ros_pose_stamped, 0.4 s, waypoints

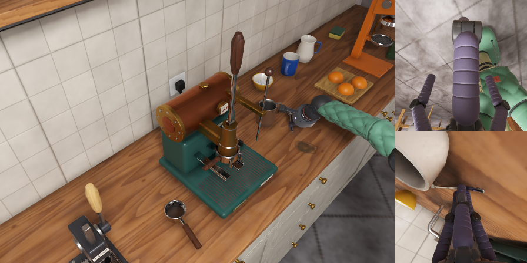R 308 -891 18, 17 -49 -85, -26 81 -52, 2. L 571 -16 55, 0 0 -100, 0 -100 0, 102. Camera 690 138 995, 1 -71 -71, -100 -2 0
right_pose: {position: {x: 0.3075, y: -0.8913, z: 0.0176}, orientation: {x: -0.153, y: 0.950, z: -0.268, w: 0.047}}
right_gripper: {position: 0.0019}
left_pose: {position: {x: 0.5706, y: -0.0155, z: 0.0547}, orientation: {x: -1.000, y: 0.000, z: 0.001, w: 0.001}}
left_gripper: {position: 0.1020}

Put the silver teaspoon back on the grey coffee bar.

right_pose: {position: {x: 0.3022, y: -0.9298, z: 0.0133}, orientation: {x: -0.078, y: 0.960, z: -0.266, w: 0.024}}
right_gripper: {position: 0.0000}
left_pose: {position: {x: 0.5706, y: -0.0156, z: 0.0547}, orientation: {x: -1.000, y: 0.000, z: 0.001, w: 0.001}}
